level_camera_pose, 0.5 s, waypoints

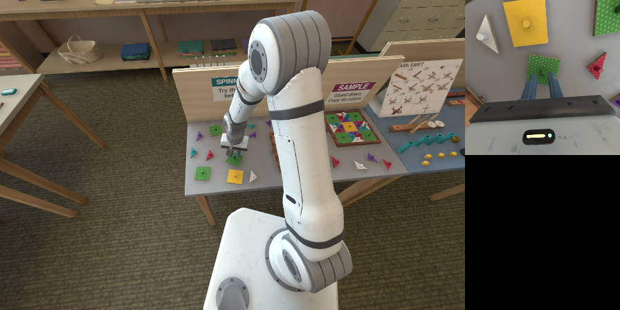R 10 690 440, 0 100 0, -99 0 16, 22. Base. Camera 736, 0 84 54, 100 0 0
R502673360500600500401500516022 B500500500

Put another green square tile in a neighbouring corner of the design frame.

R502678360
